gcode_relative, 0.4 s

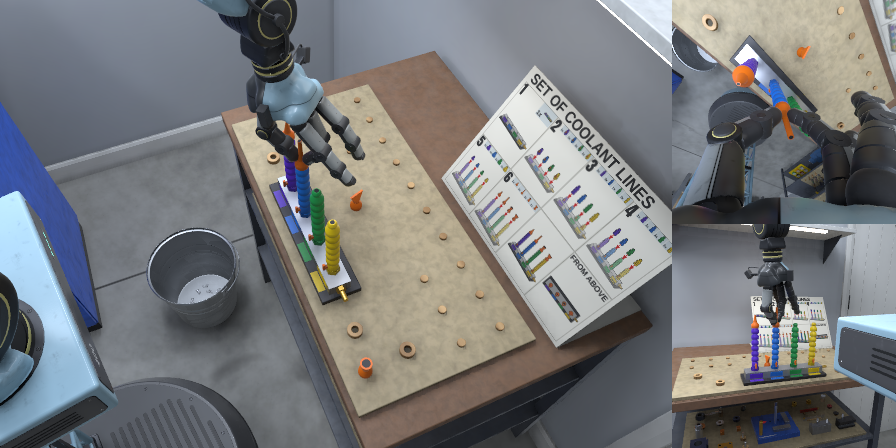R 591 119 227, 10 -13 -99, 55 -82 17, 5, tips 0 -15 174, 30 95 176, 0 14 178, -30 103 173. Base. Camera 298 -450 957, 30 47 -83, 84 -54 0

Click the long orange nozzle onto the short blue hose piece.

G91 G1 X0.6 Y0.5 Z11.8 A0.0 B0.0 C0.0 S7.9
M100 (thumb) 0.0 -12.7 5.5
M100 (middle) 0.0 21.1 9.8
M100 (ring) 0.0 -0.8 1.1
